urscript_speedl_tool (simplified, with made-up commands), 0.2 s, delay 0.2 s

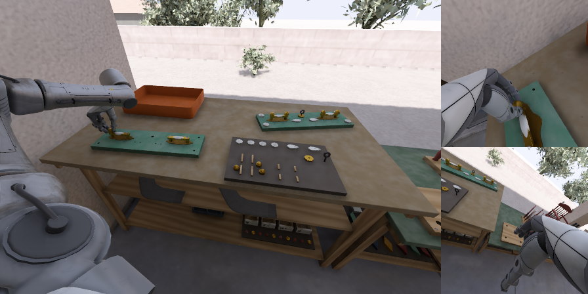R 613 229 83, 0 100 0, 49 0 87, 104, tips 9 -10 133, 25 112 135, 7 113 135, -11 113 131. L -485 417 646, 0 100 0, 100 0 -1, 13, tips 16 -36 135, 25 -65 135, 6 -64 135, -11 -45 64. Base. Head 29 39. Camera 483, 0 63 78, 100 0 0

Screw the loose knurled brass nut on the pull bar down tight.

right: speedl(in_tool([0.000, 0.000, 0.000, 0.00, 0.00, 0.00]), a=5)
right: rq_move(0)
right: set_thumb([0.000, 0.000, 0.000])
right: set_index([0.000, 0.000, 0.000])
right: set_middle([0.000, 0.000, 0.000])
right: set_ring([0.000, 0.000, 0.000])
left: speedl(in_tool([0.001, -0.003, 0.004, 0.02, 0.00, 1.89]), a=5)
left: rq_move(254)
left: set_thumb([0.000, 0.000, 0.000])
left: set_index([0.000, 0.000, 0.000])
left: set_middle([0.000, 0.000, 0.000])
left: set_ring([0.000, -0.003, -0.005])
set_base([0.000, 0.000, 0.00])
set_head([0.00, 0.00])
